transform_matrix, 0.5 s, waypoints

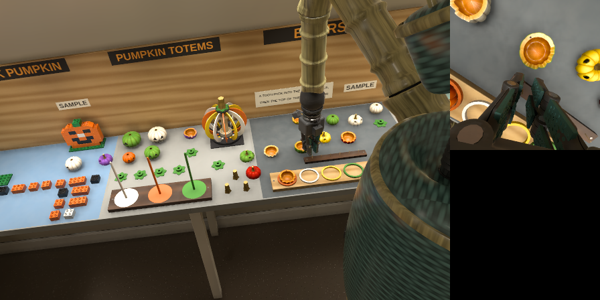R 467 -486 61, 0 0 -100, -58 -82 1, 16. Base. Camera 110 546 1054, 44 -60 -67, -86 -50 -12
matrix: 0.818 -0.575 -0.003 0.467 -0.575 -0.818 -0.005 -0.486 0.000 0.006 -1.000 0.061; gripper: 0.016
base: 0.000 0.000 0.000

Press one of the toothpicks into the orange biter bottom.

matrix: 0.818 -0.575 -0.003 0.468 -0.575 -0.818 -0.005 -0.486 0.000 0.006 -1.000 0.052
